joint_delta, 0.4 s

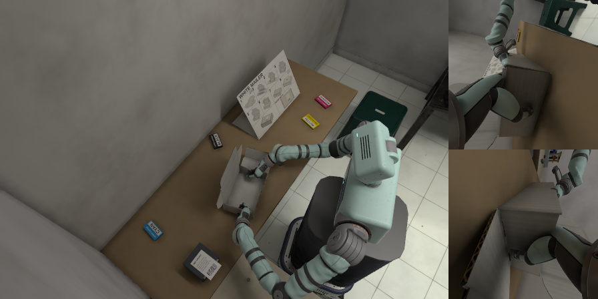R joints 15 19 -22 99 54 -50 -67, 502 -96 26, 74 0 -68, 7 99 7, 0, tips 13 35 104, 18 45 105, 4 46 105. L joints 31 47 -46 94 105 -38 -81, 476 120 30, 52 -27 -81, 13 96 -23, 16, tips 11 -27 103, 17 -56 104, 3 -55 104. Torso joints 286. Base. Camera 260 633 1542, 24 -46 -86, -93 -36 -6

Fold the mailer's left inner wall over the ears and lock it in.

R497503496493505518479500t502512495i499492497m500497499 L527498447562140483859484t502492498i500505499m500502499 T499 B500500500
